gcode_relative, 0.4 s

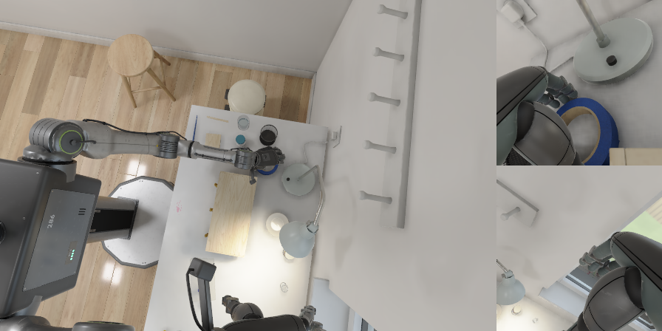R 710 3 913, 0 0 -100, 100 0 0, 114, tips 18 -13 147, 25 124 148, 5 125 149, -15 125 145, -33 123 122. L 710 401 22, 0 0 -100, -90 -43 0, 114, tips 18 17 145, 25 -129 146, 5 -128 147, -15 -129 143, -34 -126 120. Camera 647 145 1422, -2 17 -99, 99 17 1

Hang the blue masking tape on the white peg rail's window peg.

T2 G91 G1 X0.0 Y0.0 Z0.0 A0.0 B0.0 C0.0 S101.8
T2 M100 (thumb) 0.1 -9.8 2.5
T2 M100 (index) 0.0 11.7 2.8
T2 M100 (middle) 0.1 11.7 1.4
T2 M100 (ring) 0.1 12.1 0.4
T2 M100 (little) 1.0 6.7 4.6
